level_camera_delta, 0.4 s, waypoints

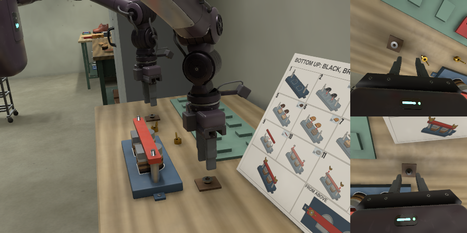R 46 336 704, 0 100 0, 30 0 -95, 38. L -104 314 1136, 0 100 -1, 49 -1 -87, 38. Base. Camera 398, -2 31 95, 100 7 0

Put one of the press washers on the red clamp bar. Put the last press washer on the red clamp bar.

R500500499 L498520556500465500500 B500500500
